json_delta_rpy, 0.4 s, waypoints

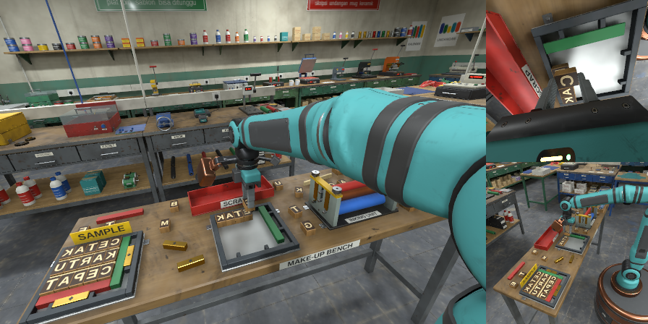R 594 -40 87, 0 2 -100, -99 16 1, 41. Camera 71 209 498, 82 -37 -43, -43 -90 -5

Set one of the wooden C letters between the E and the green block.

{"arm": {"position": {"x": 7.6, "y": -29.2, "z": -20.3}, "rotation": {"roll": -0.7, "pitch": 0.0, "yaw": 0.2}, "grip": 0.30}}
